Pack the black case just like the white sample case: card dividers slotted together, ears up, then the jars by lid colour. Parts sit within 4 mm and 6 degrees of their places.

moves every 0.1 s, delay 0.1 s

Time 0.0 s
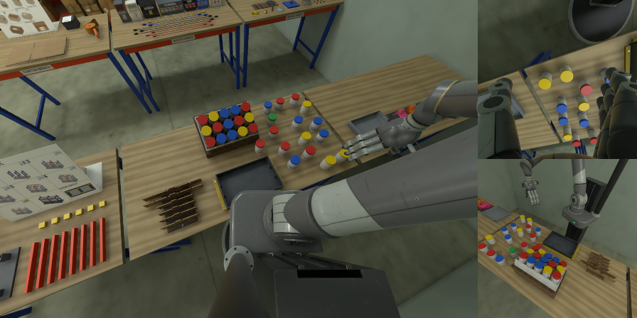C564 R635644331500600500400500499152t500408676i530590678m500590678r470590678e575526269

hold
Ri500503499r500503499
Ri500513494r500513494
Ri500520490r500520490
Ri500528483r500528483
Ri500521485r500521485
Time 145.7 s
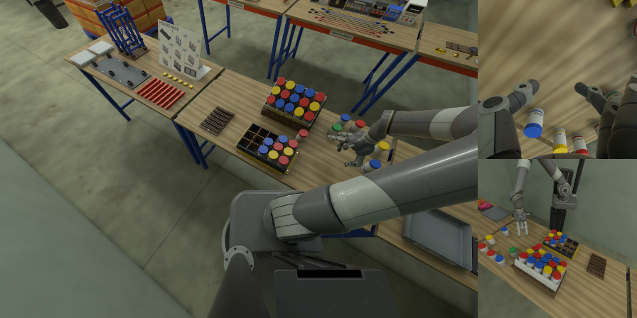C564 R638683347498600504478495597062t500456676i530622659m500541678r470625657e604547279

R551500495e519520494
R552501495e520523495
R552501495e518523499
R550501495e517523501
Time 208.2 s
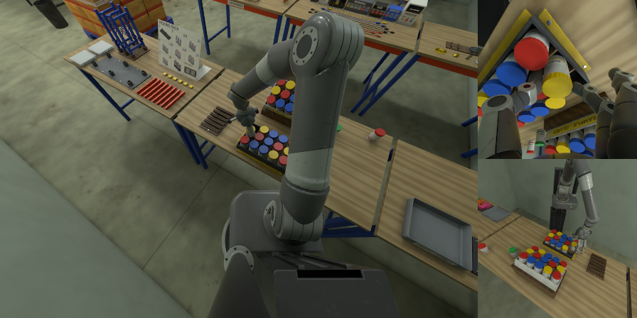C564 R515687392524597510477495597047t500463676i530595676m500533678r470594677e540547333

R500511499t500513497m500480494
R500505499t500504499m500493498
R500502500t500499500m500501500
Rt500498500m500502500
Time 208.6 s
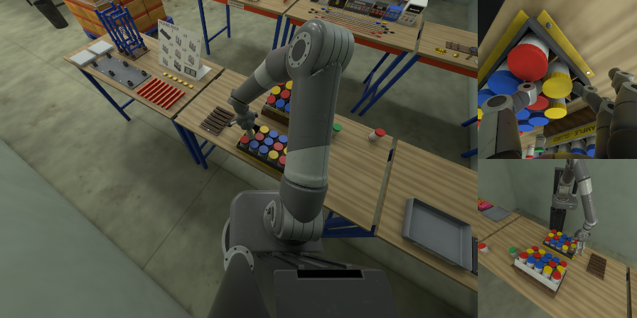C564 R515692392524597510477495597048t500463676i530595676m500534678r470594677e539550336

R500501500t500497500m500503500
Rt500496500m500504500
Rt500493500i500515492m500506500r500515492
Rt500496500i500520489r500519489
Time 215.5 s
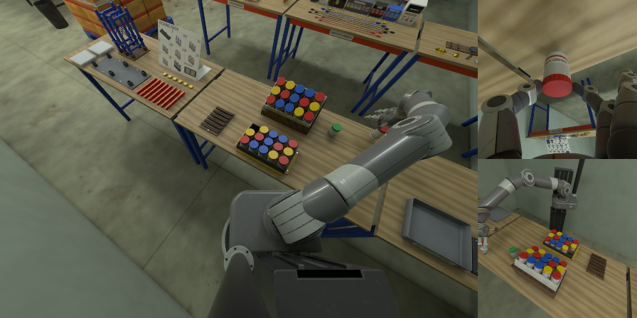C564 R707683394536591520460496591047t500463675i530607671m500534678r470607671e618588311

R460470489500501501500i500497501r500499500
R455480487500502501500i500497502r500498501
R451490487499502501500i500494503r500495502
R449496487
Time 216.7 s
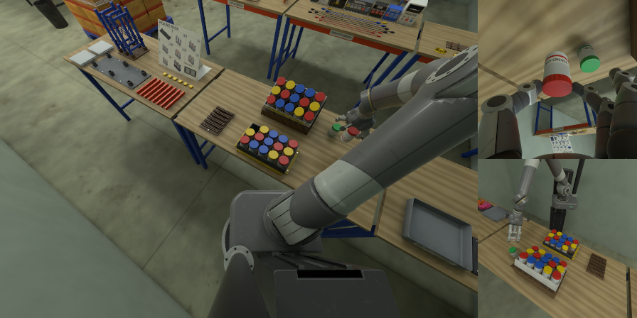C564 R646669377538591518465496594047t500463675i530595676m500534678r470595676e585539300

R448500497499501501500
R448500499500502501500
R448500501
R448500503499501500500
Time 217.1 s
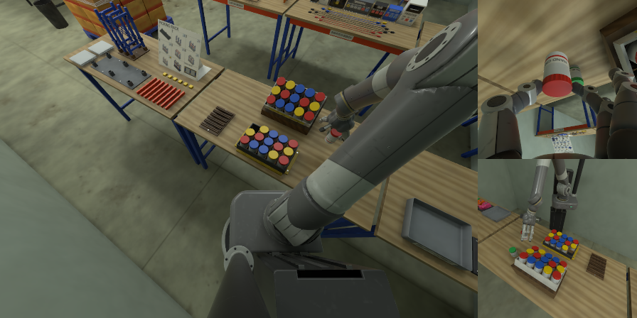C564 R622669375537591517467495594047t500463675i530595676m500534678r470595676e572533301

R448500505499502500500
R448500507
R449499510
R450500512500501501500e488501509
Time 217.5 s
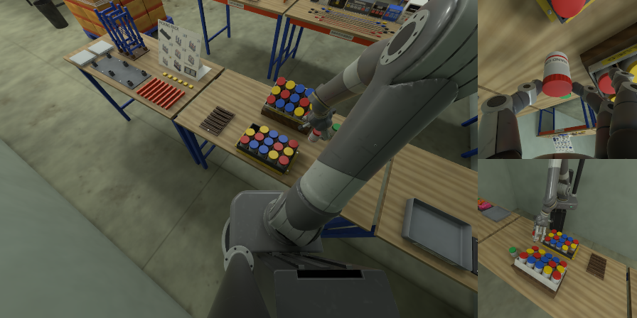C564 R599669377538591516469496595047t500463675i530595676m500534678r470595676e562530304

R450500514500502501500e490503511
R450500515
R450500517499501500500
R451500519
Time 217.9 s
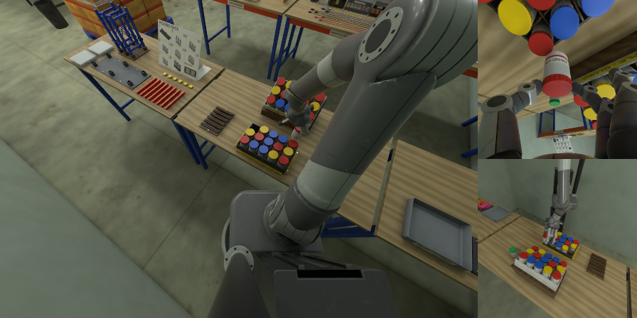C564 R576669383538591516471496596047t500463675i530595676m500534678r470595676e555531308

R452500520500501500500
R453499520
R452500520500501501500
R452500521e487513521
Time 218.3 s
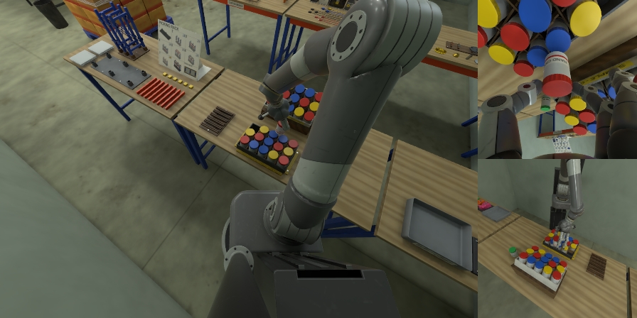C564 R555669392539591514473496596047t500463675i530595676m500534678r470595676e549535317

R453500521501501500500e486514521
R454501519
R459502516
R467502513500501500500
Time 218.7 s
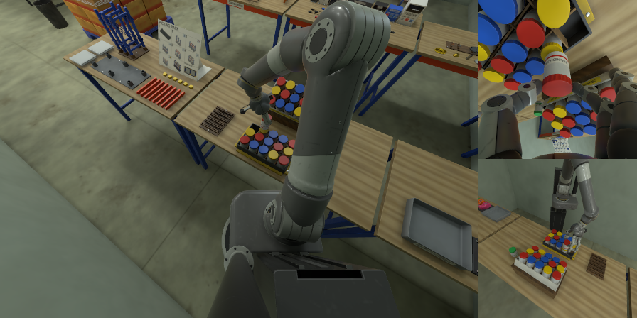C564 R533670401539591514475496597047t500463675i530595676m500534678r470595676e542541326

R480502509
R489502505
R495502502
R498501501
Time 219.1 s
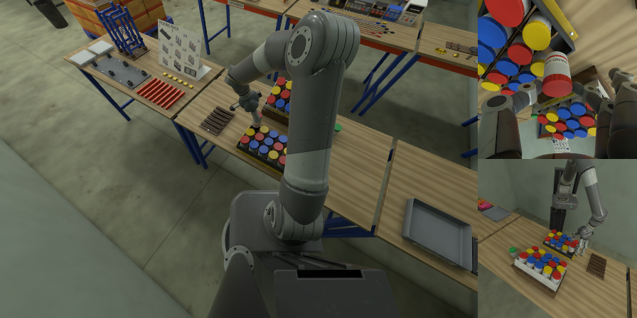C564 R523671405539591513476496597047t500463675i530595676m500534678r470595676e537545331

hold
hold
R500499500
hold
R500500500
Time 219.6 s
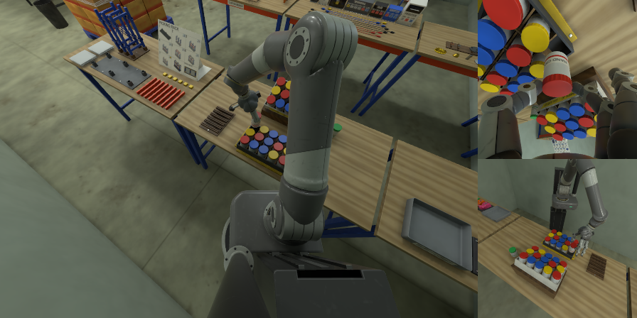C564 R522671406539591514476496597047t500463675i530595676m500534678r470595676e536545332

R500504500500501500500
R500508499
R500511499
R500513499
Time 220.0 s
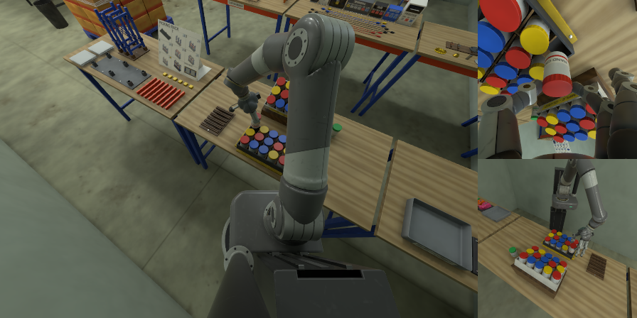C564 R522674405539591513477496597047t500463675i530595676m500534678r470595676e536546332

R500514500
R500516500
R500518500
R500518500
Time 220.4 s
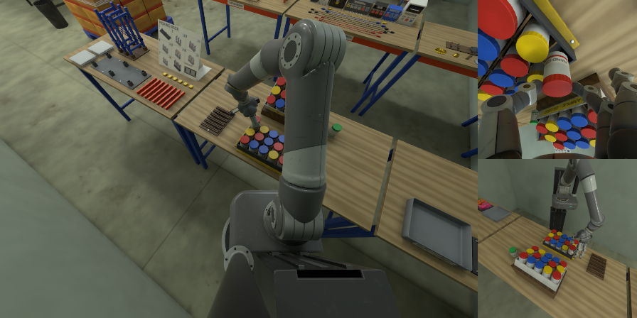C564 R522681405539591513476496597047t500463675i530595676m500534678r470595676e535550336

R500521500e501512510
R500522500
R501518499
R500511499t500514497m500477494
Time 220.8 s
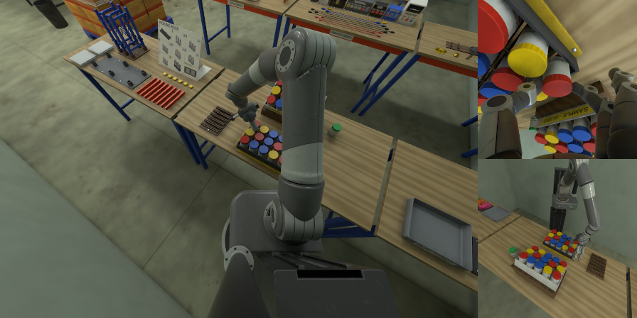C564 R522690405539591513477496597047t500463675i530595676m500534678r470595676e535555340

R499505499t500505499m500492498
R500502500t500499500m500501500
Rt500498500m500502500
Rt500497500m500503500
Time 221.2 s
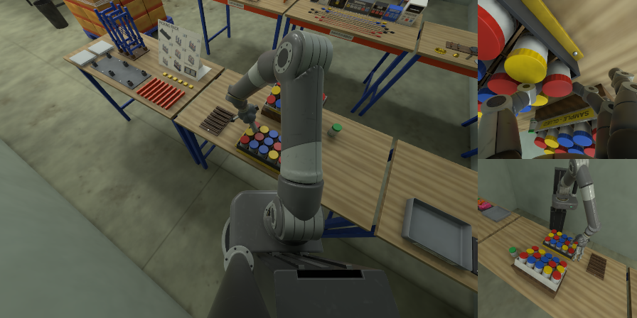C564 R522693405539591513476496597050t500462676i530595676m500535678r470595676e534557342

Rt500496500m500503500
Rt500494500i500515492m500506500r500514493
Rt500493500i500520488r500520489
R500498500i500521487m500503500r500520488
R500494500t500498500i500515489r500516489
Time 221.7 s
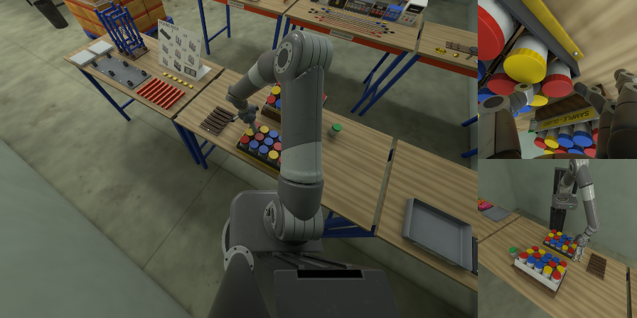C564 R522693405539591513476496597061t500457675i530606670m500541678r470606671e534557342

R500487500t500501500i500510492r500511491
R500476500i500506495r500507494
R499466500t500495500i500504496m500506500
R495458503t500487500m500515500r500502498
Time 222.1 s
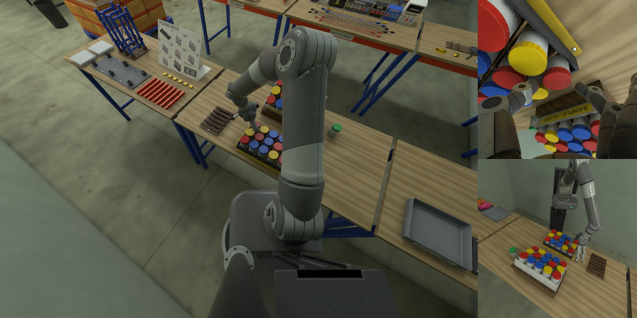C564 R522687405539591513476496597063t500455675i530622659m500542678r470622659e535553339

R489456507t500479500i500501499m500522500
R482459512t500481500m500518500e496491492
R477463515e493497497
R477469515t500494500e490501500
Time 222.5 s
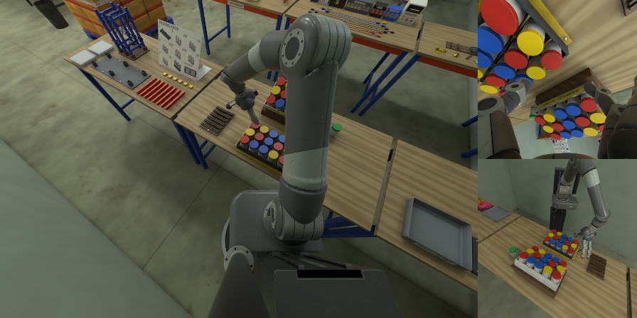C564 R517668408538591514476495597100t500438676i530625657m500561678r470624657e534546332

R478475513
R484483509
R491490506
hold
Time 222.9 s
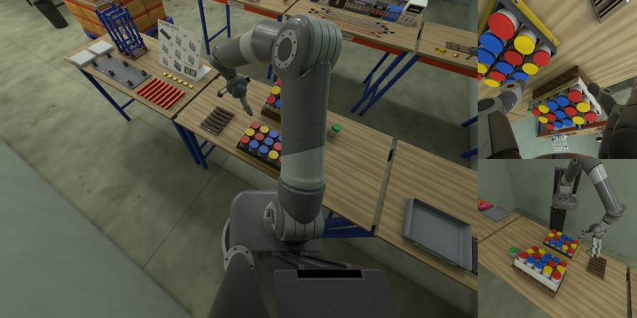C564 R508656414539591513476496597109t500433676i530625657m500565678r470624657e530547332

hold
R500500500
hold
hold
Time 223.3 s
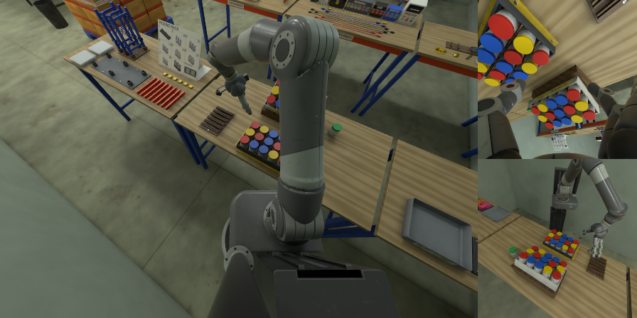C564 R507655415539591513476496597109t500432676i530625657m500565678r470624657e530547333

hold
hold
hold
hold
